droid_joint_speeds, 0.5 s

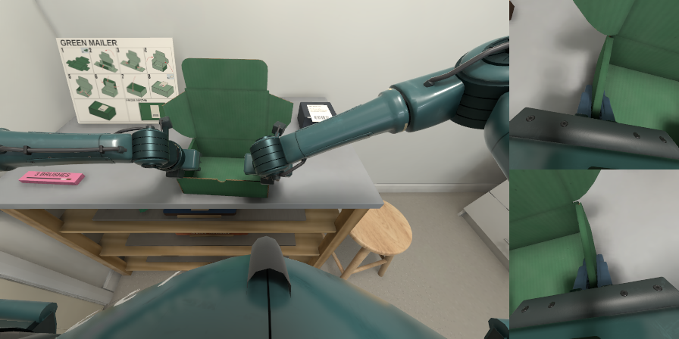R joints 102 12 -118 109 -124 70 -69, 480 -14 33, 59 -2 -81, -3 -100 0, 11. L joints 92 55 -109 122 46 -65 80, 488 216 30, 57 1 -82, 0 -100 -1, 10. Torso joints 307. Base. Head 3 47. Camera 106 4 435, 68 4 -73, 5 -100 0

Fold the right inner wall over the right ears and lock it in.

[-0.04, -0.02, -0.02, -0.03, -0.03, -0.02, 0.02, 0.92, 0.00, 0.00, 0.00, 0.00, 0.01, 0.00, -0.01, 0.92, -0.002, 0.000, 0.000, 0.000, 0.00, 0.00]
